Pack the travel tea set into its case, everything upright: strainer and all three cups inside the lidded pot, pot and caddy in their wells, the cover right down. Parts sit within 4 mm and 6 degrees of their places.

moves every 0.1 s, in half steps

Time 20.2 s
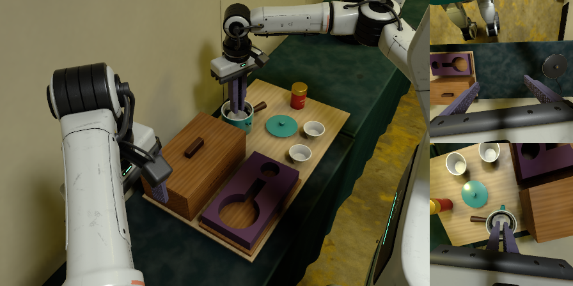C547 R509684455500600500416500446003e584615445 L467633329500600500454500411128e487587259

R536466472
R557492456
R570506443500500500500
R578512434e572500514
R580514434
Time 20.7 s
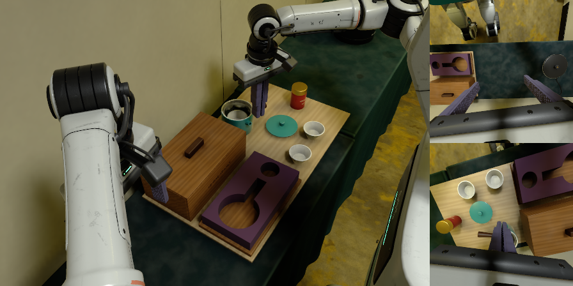C547 R525681442499600501416500446003e600613448 L467633329500600500454500411128e487587259

R580514434
R580516434
R577520437
R569528441
R547530459
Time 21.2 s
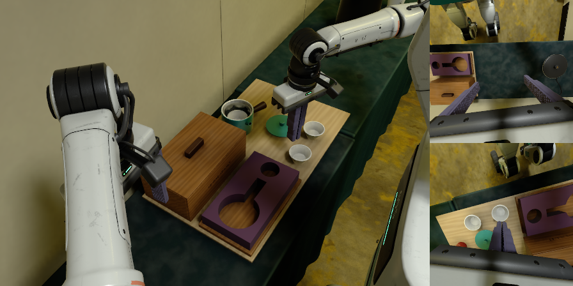C547 R546686425499600501416500446003e617617449 L467633329500600500454500411128e487587259

R526528479
R510516491
R501506498
hold
hold
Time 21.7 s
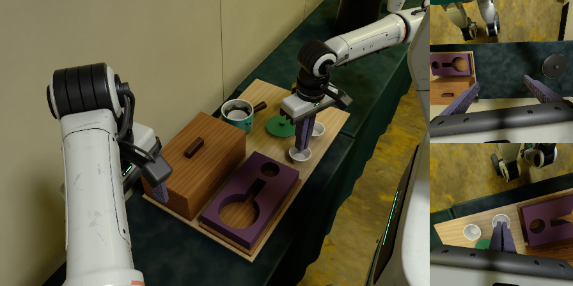C547 R549690422500600500416500446003e619618449 L467633329500600500454500411128e487587259

R500506500
R500514500
R500522500
R500526500
R500524500
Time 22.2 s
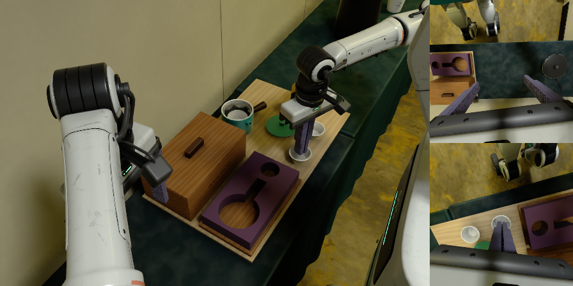C547 R549694422500600500416500446003e618620449 L467633329500600500454500411128e487587259

R500518500500500500518
R500512500
hold
R500502500e498492499
hold
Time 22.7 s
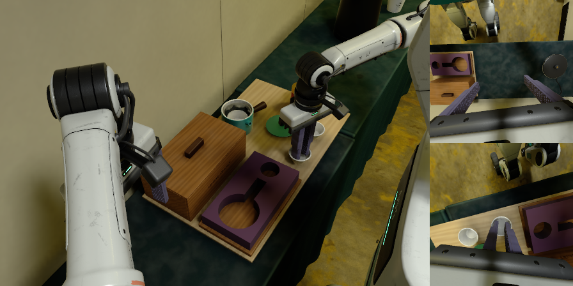C547 R549697422500600500416500446018e618620449 L467633329500600500454500411128e487587259

hold
hold
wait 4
R502502499
hold
hold
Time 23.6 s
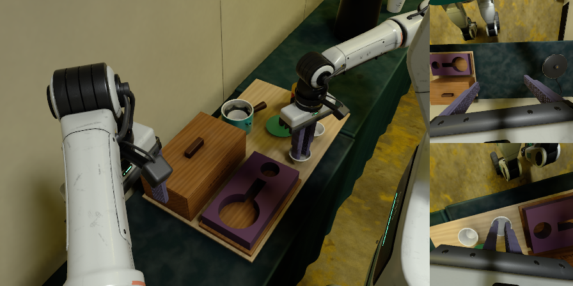C547 R549697422500600500416500446018e618619449 L467633329500600500454500411128e487587259

R501486502
R497468503
R485442512
R471424524
R451430542
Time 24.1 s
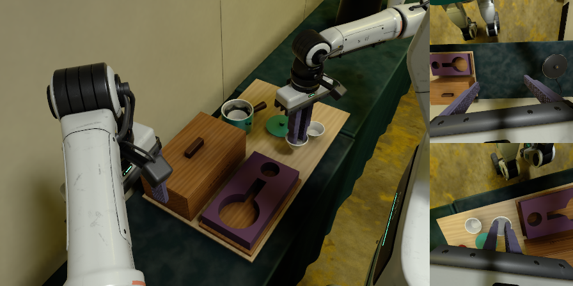C547 R545683426500600500416500446018e617616449 L467633329500600500454500411128e487587259

R433448554
R425466561
R420478566e434480494
R419486569
R419488569
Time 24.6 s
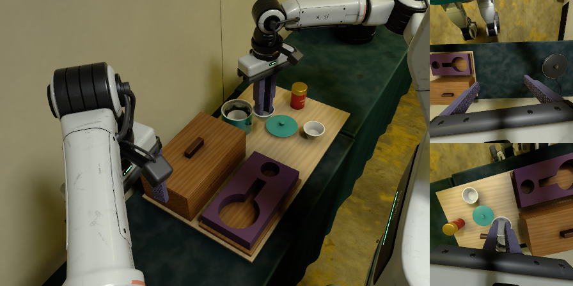C547 R524675443501600499416500446018e600611448 L467633329500600500454500411128e487587259

R422494566
R427502560
R447514545
R472520526
R488516511
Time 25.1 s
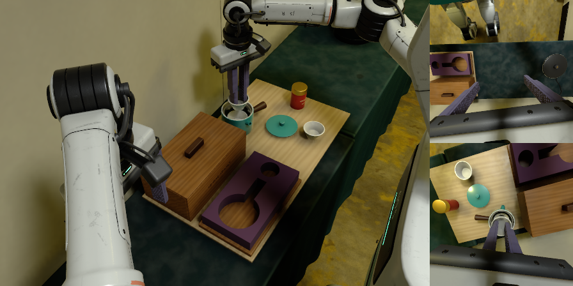C547 R510678455501600499416500446018e584612444 L467633329500600500454500411128e487587259

R497506503
hold
hold
hold
R500506500
R498514501
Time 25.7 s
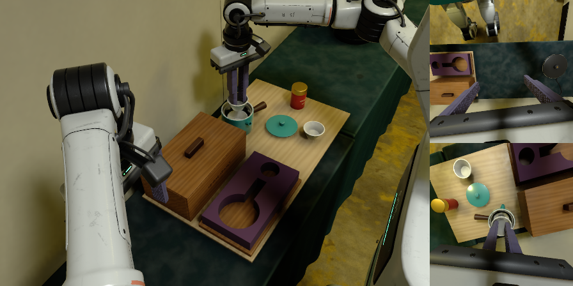C547 R510678455500600500416500446018e584613444 L467633329500600500454500411128e487587259

R498524501
R500534500
R502544499
R501546502
R500540500
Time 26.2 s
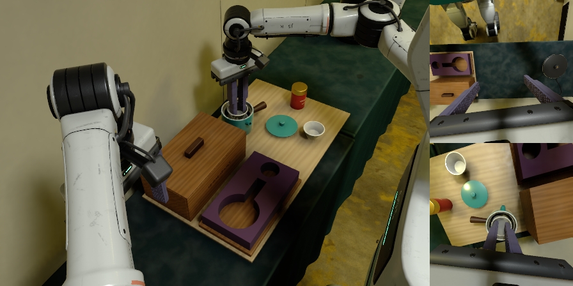C547 R510688455500600500416500446018e584617445 L467633329500600500454500411128e487587259

R500530500501500502492
R500518500
hold
R500502500
R500502500500500500503
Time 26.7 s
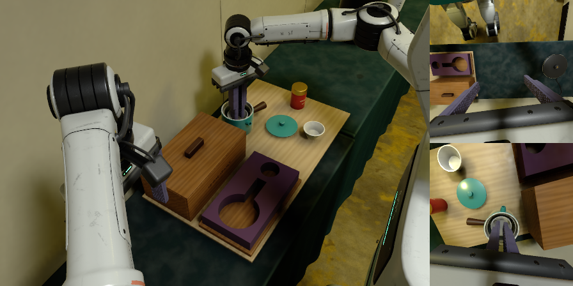C547 R509692455499600500416500446009e584619445 L467633329500600500454500411128e487587259

hold
hold
hold
hold
hold
R500484500
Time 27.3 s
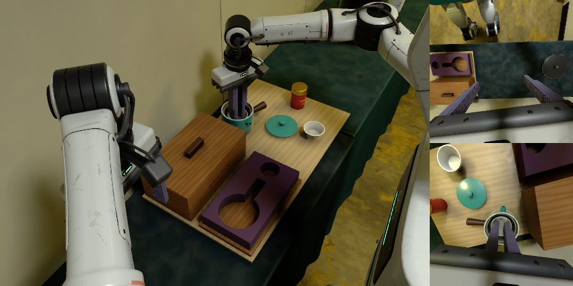C547 R509693455499600500416500446012e584619445 L467633329500600500454500411128e487587259

R500466500499500498494e497480497
R502446499e499470496
R510438497500500500500
R531454494
R555478488
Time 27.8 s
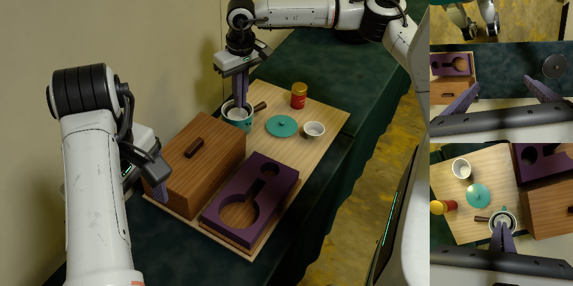C547 R513680454500600500416500446003e587613445 L467633328500600500454500411128e487587259

R577498484
R592508480
R600512478
R602514478
R602514478
